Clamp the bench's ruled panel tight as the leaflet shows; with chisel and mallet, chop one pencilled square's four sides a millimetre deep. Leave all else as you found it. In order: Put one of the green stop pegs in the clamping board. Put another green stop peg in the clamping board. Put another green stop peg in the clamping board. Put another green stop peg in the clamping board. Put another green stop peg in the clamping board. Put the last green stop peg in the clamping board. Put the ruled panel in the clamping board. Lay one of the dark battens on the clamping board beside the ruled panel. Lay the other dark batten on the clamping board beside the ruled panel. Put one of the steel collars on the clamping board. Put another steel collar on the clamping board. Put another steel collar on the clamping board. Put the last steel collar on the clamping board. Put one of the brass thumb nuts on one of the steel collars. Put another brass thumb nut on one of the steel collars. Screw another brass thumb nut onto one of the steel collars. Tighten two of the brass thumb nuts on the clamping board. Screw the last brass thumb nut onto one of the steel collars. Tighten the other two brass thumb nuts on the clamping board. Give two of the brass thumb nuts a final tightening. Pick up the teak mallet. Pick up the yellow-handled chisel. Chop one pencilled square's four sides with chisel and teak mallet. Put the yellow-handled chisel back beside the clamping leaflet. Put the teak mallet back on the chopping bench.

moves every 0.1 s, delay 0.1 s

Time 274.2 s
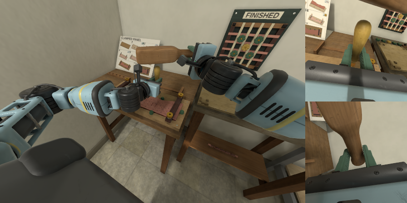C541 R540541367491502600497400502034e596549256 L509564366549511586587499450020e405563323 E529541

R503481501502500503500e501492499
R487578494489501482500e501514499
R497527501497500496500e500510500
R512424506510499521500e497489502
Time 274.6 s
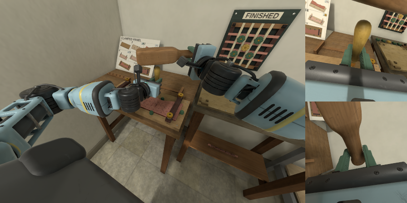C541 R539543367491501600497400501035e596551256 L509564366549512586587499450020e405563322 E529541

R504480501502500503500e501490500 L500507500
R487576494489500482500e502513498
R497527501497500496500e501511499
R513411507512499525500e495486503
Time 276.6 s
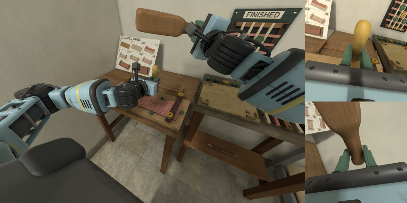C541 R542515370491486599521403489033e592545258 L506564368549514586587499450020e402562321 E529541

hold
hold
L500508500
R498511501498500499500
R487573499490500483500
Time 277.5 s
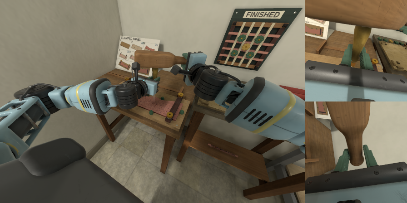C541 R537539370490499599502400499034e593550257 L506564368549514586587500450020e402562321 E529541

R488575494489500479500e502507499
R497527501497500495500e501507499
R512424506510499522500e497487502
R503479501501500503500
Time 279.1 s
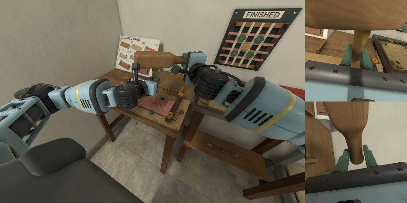C541 R537539370490499599502400499034e593551257 L506564368549514586587500450020e402562321 E529541

R486577494489501482500e501514499
R497526501498500496500e501510499
R513424506510499522500e497488502
R504479501501500503500e501489500
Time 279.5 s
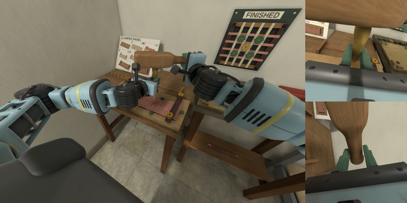C541 R537539370490498599502400499034e593551258 L506564368549514586587499450020e402562321 E529541

R487576494489500482500e502511499
R497527501498500495500
R514411507512499524500
R516406505511499523500
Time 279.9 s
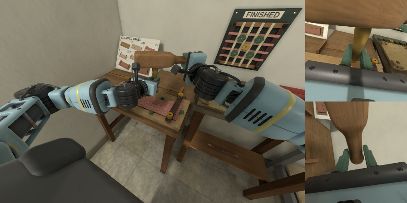C542 R538533371490496599505400496034e592547258 L506564368549515586587500450020e402562321 E529541

R506459500505499513500
hold
hold
hold
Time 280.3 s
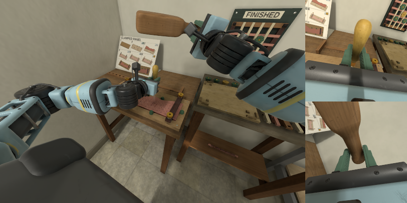C541 R542515371490486599520403488034e591545258 L506564368549515586587500450020e402562321 E529541

R499499500500500503500
R498500498e501498499 L500504500
R496500494e503497498 L500498500499500500500
R495499490e504501497 L497494495
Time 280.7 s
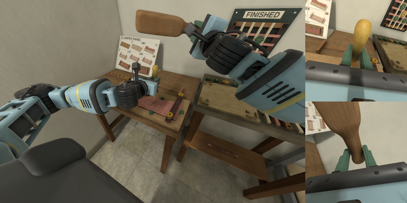C541 R541515371491486599521403488033e592545258 L507564368549515586587500450020e402562321 E529541

R494499489 L491493485500499500500
R496498491 L490497483
R498500496 L494503491499499500500
L499505499
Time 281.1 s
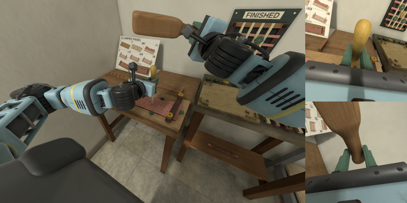C541 R539516367491486599521403488033e593546257 L504563363548515586587499451020e400562320 E529541

L501506500
R500499500500500502500 L501506499500500501500
L500506499499500501500e500498501
L500507500498500501500
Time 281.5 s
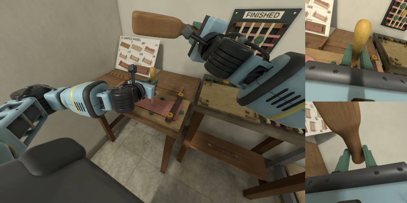C541 R539516367491486599521403488033e593546257 L504565363548515586587500451020e400562320 E529541

hold
hold
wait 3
R499499500
hold
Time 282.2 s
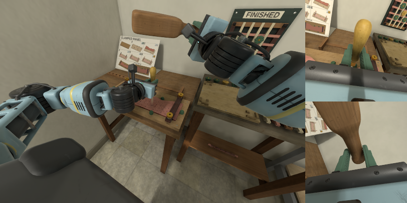C541 R539515367491486599522403488033e593546257 L504565363548516586587499451020e400561321 E529541

hold
hold
R487573496489501482500
R479622492482501469500e504520497
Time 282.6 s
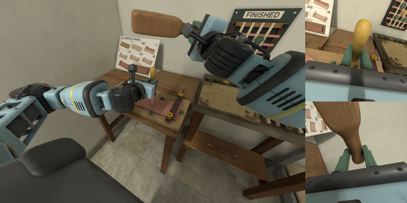C541 R538517366491487599519402489034e593546258 L504565363548516586587499451020e400561321 E529541

R494534498496500493500e503504498
R512422505509498522500
R503480501501500504500 L500507500
R487577494489500482500e501513499
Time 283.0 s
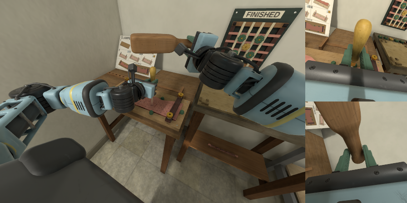C541 R537522366490492599513401493034e594547257 L504565363548516586587499452020e400561321 E529541

R496527501498500495500
R514422506511500522500
R504480501501500504500e501493500
R486578494489500482500e501511499
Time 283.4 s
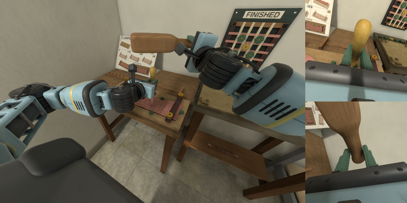C541 R537522366491491599514401493034e594548257 L504565363548516586587499451020e400561321 E529541

R496528501498500495500
R512423506510499521500
R504480501501500504500e501490500
R487577494489500482500
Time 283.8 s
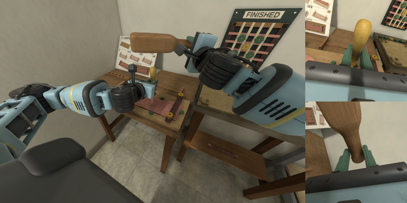C541 R536527366490495599510401496033e594546257 L504565363548516586587500451020e400561321 E529541

R497528500498500495500
R513423506511500522500e498488501
R504480501501500504500
R486577494489500481500
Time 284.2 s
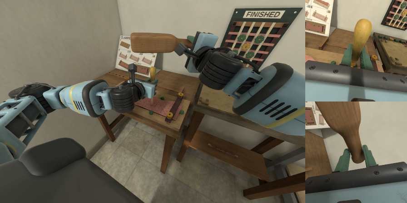C541 R537522366491491599514401492034e594547257 L503565363548516586587499451019e400561321 E529541

R496528501498500495500e500509500
R512423506511499522500
R504480501501500504500
R487578494488500482500e501513499
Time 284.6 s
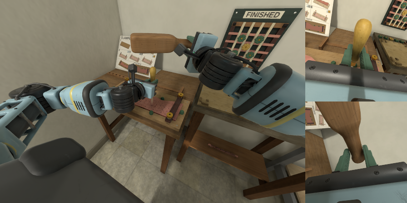C541 R537523366490491599514401492034e594547257 L504565363548516586587499451019e400561321 E529541

R496527500497500495500e500508500
R512423506511500521500e497488502
R504480501502500503500e501491500
R487577494489500482500e501513499
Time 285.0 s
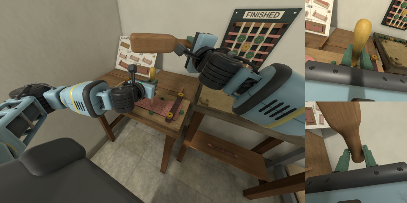C541 R537523366491491599513401493034e594547257 L504565363548516586587499451019e400561321 E529541

R497527500497500496500e500510500
R514411507512499525500e496485503
R516407505512500523500e496478503
R506460500e496495502
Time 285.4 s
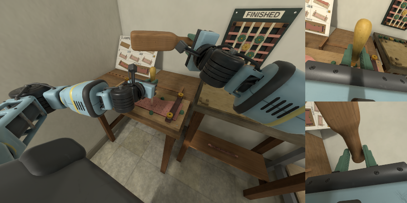C541 R538518366491489599518402490034e594546257 L503565363548516586587499451019e400561320 E529541

hold
hold
hold
hold
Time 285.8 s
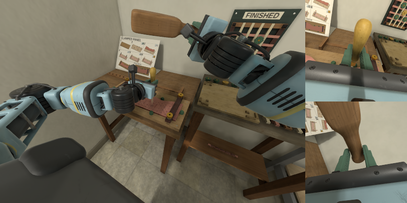C541 R538516366491487599521403489033e593546258 L504565363548516586587500451019e400561321 E529541

R505499498 L500501500499500500500
R509500495 L501495500500500500500
R507500496 L505493497500499500500
R502499498 L508494495
L506500496
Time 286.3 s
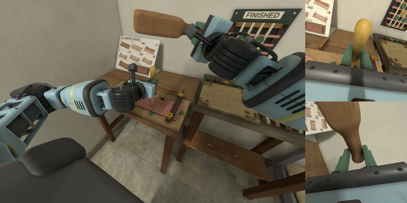C541 R541516365491487599521403489033e595546256 L505564362547516587588499452019e403561322 E529541

L502505499
L501507500
L500506500
L500505499498500501500
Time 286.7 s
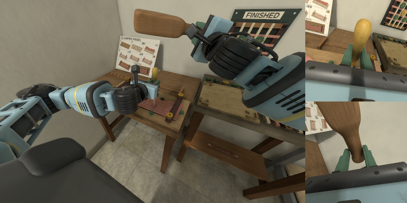C542 R541516365491487599521403489033e595546256 L506565362547516587588499452019e404562322 E529541

L500507499
hold
L500507500498500501500
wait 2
R500499500 L499503500
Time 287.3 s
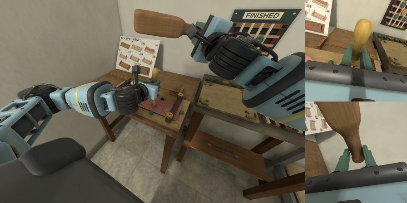C541 R541516365491487599521403489033e595546256 L506565362547517587588500452019e404563322 E529541

L499499500499500500500
L499498499500500500500
hold
L500500500
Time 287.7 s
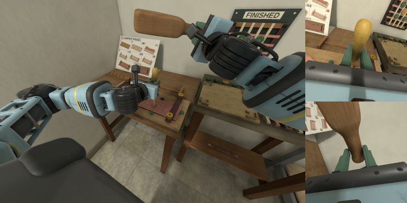C542 R541516365491487599521403489033e595546256 L506565362547517587588499452019e404562322 E529541

L500504500
L500506500499500500500
L500507499498500501500
hold
hold
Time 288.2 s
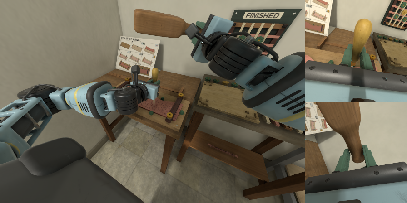C541 R541516365491487599521403489033e595546256 L506565362547516587588499452019e404563322 E529541

L500508500497501501500
hold
hold
L500503499499499501500
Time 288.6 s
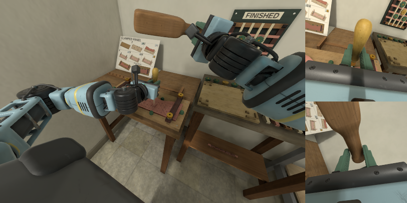C541 R541516365491487599521403489033e595546256 L506565362548517586587499451019e403563322 E529541

L500499499499499500500
L500498499499500500500
L499498499500501500500
L499500499
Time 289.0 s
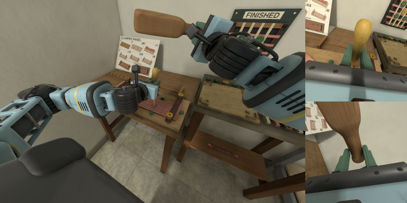C542 R541516365491487599521403489033e595546256 L506565361547518586588499452019e404563322 E529541

L500504500
L501506500499500500500
L500507500498500501500e500498501
hold
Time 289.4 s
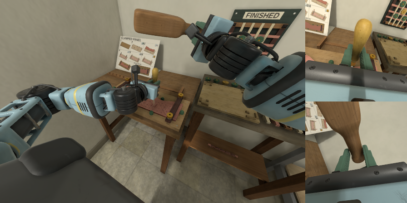C541 R541516365491487599521403489033e595546256 L506566362548517586587500452019e403563322 E529541

hold
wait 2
L500503500499500500500
L500499500500500500500
L501498500
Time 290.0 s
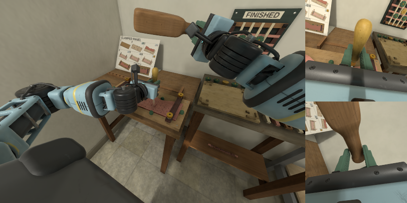C541 R541515365491487599521403489033e595546256 L506565362548517586587499452019e403562322 E529541

hold
L500500499500500499500
L500503499
L500505500500500500500
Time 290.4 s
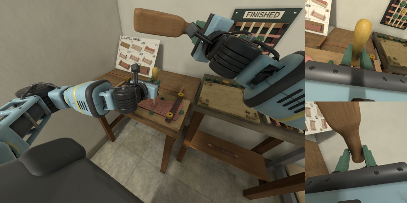C541 R541515365491487599521403489033e595545256 L506565361548517586587499452019e403562322 E529541

L500507500499500501500
L500507500498500501500
hold
hold
hold
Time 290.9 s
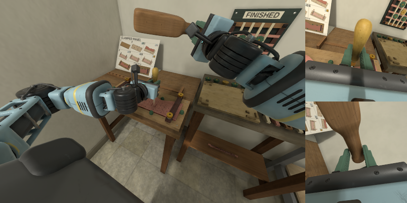C541 R541515365491487599521403489033e595546256 L506565362548517586587499451019e403562322 E529541

R488573495491500483500e507513495
R480623489484500470500
R495535495496499493500
R512422504510499522500e499488501
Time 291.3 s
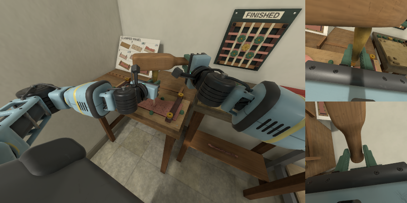C541 R536543362490501600498400500035e597551255 L506565362548517586587499452020e403562322 E529541

R503479502502500504500e501489500
R486576494489500482500
R497526500497500495500
R513423506510499522500e497489502
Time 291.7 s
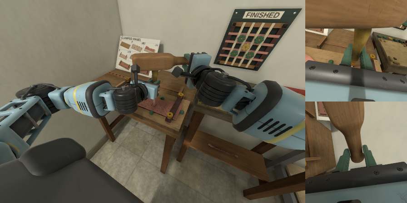C541 R536543362490501600499400501035e597550255 L506565362547517586588499452020e403562322 E529541

R503480501502500504500e501490500
R486577494489500481500
R497528501497500495500
R513423506510499520500e498488501
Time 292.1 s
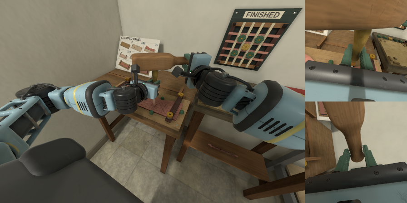C541 R536542362490501600499400501035e597550255 L506565361548517586587499452020e403562322 E529541

R504481501501500502500e501491499 L500507500
R487576494489500481500e501512499
R497527500498500495500e500510500
R512424506511499521500e498487502
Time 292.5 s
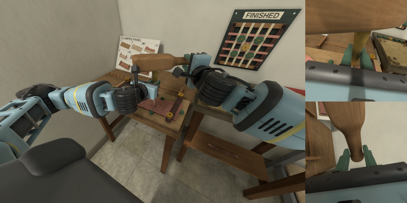C541 R537539362490498599502400499034e597552254 L506565361548517586587499451020e403562322 E529541

R503481501501500503500e501489500
R486577494489500482500e501513499
R497525500498500496500e500510500
R512423506510499522500e497489502
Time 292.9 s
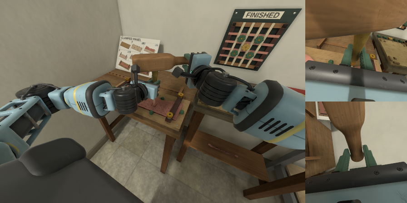C541 R536542362490500599498400500035e598550254 L506565362548517586587499451020e403562322 E529541

R504481501501500503500e500492500
R487577494489501482500e501512499
R497528500497500495500
R512424506509498521500
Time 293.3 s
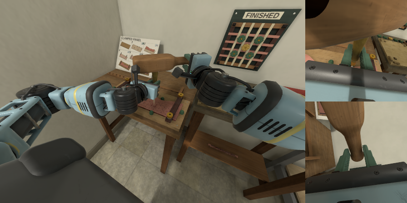C541 R537543362491500600497400500034e597550254 L506565362547517586588499452020e403562322 E529541

R503479501501499504500e500492500
R485586495488501479500e500512499
R505480503504500506500e499499501 L500500501500500500500
Re498490502
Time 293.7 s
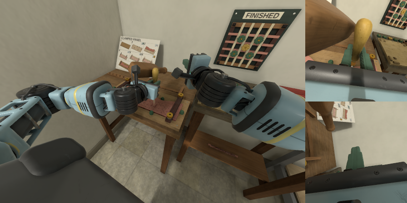C542 R538533363490495599506400495000e597550254 L506565361548517586587499451020e403562321 E529541

R508457499
R500504500499500500500
R501500501
hold
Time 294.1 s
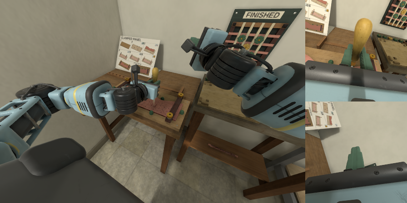C541 R540523363490490599513401491000e597548255 L506565361548517586587499451020e403562322 E529541

L500500500
hold
R501497500500500501500
R502490500501500504500
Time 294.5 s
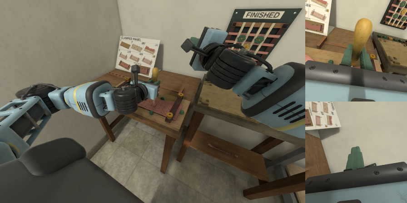C541 R540522363490490599514401491000e597548255 L506565362548517586587499451020e403562322 E529541

R503484501502500506500
R503484501502500505500
R503487500501500504500
hold
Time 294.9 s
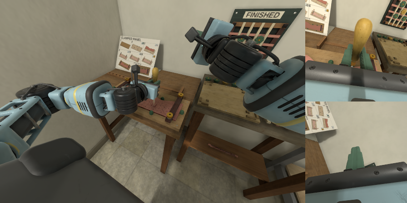C541 R541516363491487599521403489000e596547255 L506565362548517586587499451020e403562322 E529541

hold
hold
hold
hold
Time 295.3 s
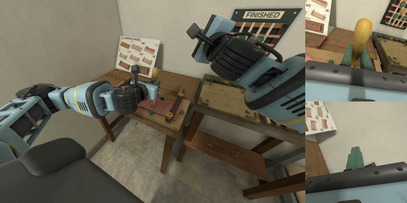C541 R541516363491487599522403489000e596547255 L506565362548517586587499451020e403562322 E529541

hold
hold
hold
hold
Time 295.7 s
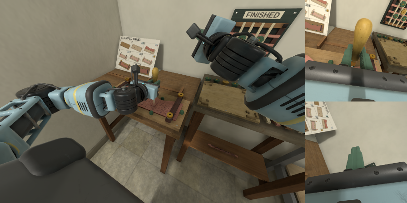C541 R541516363491487599522403489000e596547255 L506565362548517586587499451020e403562322 E529541

hold
hold
hold
E499502
E492519
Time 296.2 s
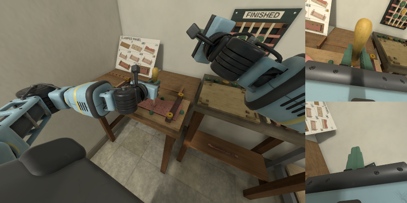C541 R541516363491487599522403489000e596547255 L506565362548517586587499451020e403562322 E529541

E481548
E468578
E461594
E463588
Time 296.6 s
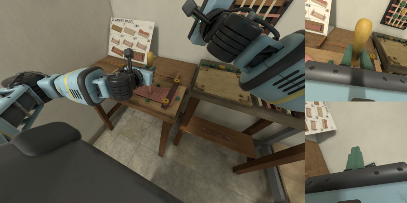C551 R533513367485487598522403491000e594544263 L498562363542517589590499457020e398559317 E525550

E474562
hold
hold
hold
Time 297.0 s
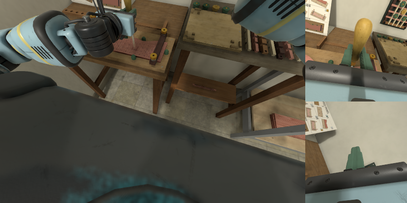C569 R515508374472487595523403494000e590539279 L481557365530517594595499469020e387554306 E517568

hold
hold
hold
R503504493497498496540
R507510485494495493540
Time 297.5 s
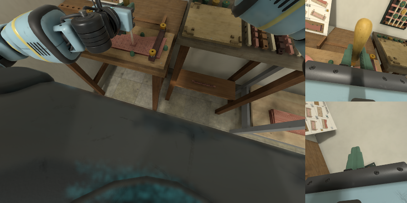C569 R514508374471488595523403494000e590539279 L480557365530517594595499470020e387554306 E517569

R511513478492493490540
R512516476490492488540
R512517474489492487540
R512518473489492487537
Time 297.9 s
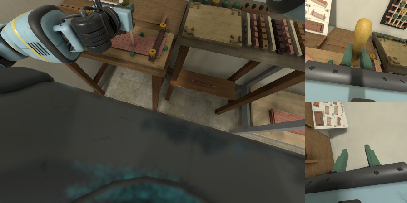C569 R519514364461505592507401508051e600531273 L480557365530517594595499470020e387554306 E517569

R513518473490491487500
R513517474489491487500
R513518474489492487500
R512518473489492486500
